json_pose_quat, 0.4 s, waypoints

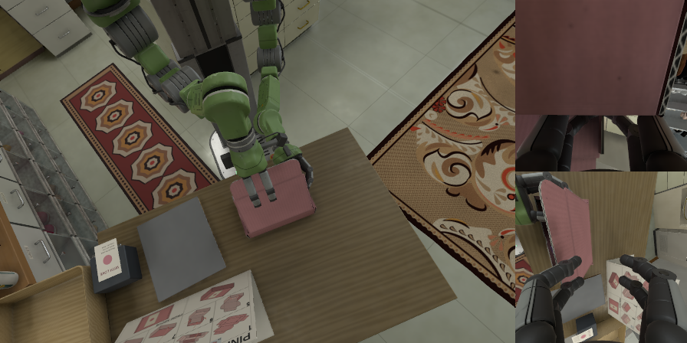R 625 -37 1166, 38 -2 -92, 92 -3 38, 55, tips 18 -36 147, 18 35 146, -18 35 147, -18 -36 147. L 615 89 985, 99 6 -13, -7 100 -5, 0, tips 18 7 144, 18 -6 144, -18 -7 144, -18 6 144. Base. Camera 837 -42 1771, -39 2 -92, 37 92 -13
{"right": {"position": [0.625, -0.037, 1.166], "rotation": [0.141, 0.705, 0.682, 0.133], "gripper": 0.055, "thumb": [0.018, -0.036, 0.147], "index": [0.018, 0.035, 0.146], "middle": [-0.018, 0.035, 0.147], "ring": [-0.018, -0.036, 0.147]}, "left": {"position": [0.615, 0.089, 0.985], "rotation": [0.661, -0.043, 0.749, 0.002], "gripper": 0.000, "thumb": [0.018, 0.007, 0.144], "index": [0.018, -0.006, 0.144], "middle": [-0.018, -0.007, 0.144], "ring": [-0.018, 0.006, 0.144]}, "base": [0.000, 0.000, 0.000]}

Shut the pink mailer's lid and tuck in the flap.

{"right": {"position": [0.604, 0.020, 1.134], "rotation": [0.142, 0.705, 0.682, 0.134], "gripper": 0.056, "thumb": [0.018, -0.035, 0.147], "index": [0.018, 0.036, 0.146], "middle": [-0.018, 0.036, 0.147]}, "left": {"position": [0.615, 0.090, 0.983], "thumb": [0.018, -0.012, 0.133], "index": [0.018, 0.020, 0.128], "middle": [-0.018, 0.022, 0.125], "ring": [-0.018, -0.023, 0.125]}}
